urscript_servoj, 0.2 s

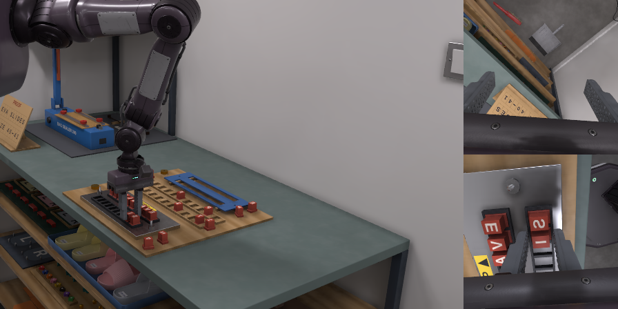R joints 46 104 -116 128 -24 -25 47, 131 -389 47, 0 0 -100, -73 69 0, 31. L joints -28 130 31 111 -72 30 136, 442 319 364, 0 0 -100, 0 100 0, 110. Torso joints 885. Base. Camera -1256 -801 683, 95 10 -31, 13 -99 5
servoj([0.8104, 1.8221, -2.0172, 2.2302, -0.4164, -0.4439, 0.8286]) # right
rq_move(184) # right
servoj([-0.4945, 2.2715, 0.5326, 1.9413, -1.2549, 0.5274, 2.3820]) # left
rq_move(0) # left
set_torso([0.885])
set_base([0.000, 0.000, 0.0000])

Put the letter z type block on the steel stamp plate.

servoj([0.8139, 1.8839, -1.9824, 2.2785, -0.4630, -0.4356, 0.8374]) # right
servoj([-0.4930, 2.2698, 0.5318, 1.9425, -1.2554, 0.5268, 2.3816]) # left
set_base([0.000, 0.000, -0.0001])
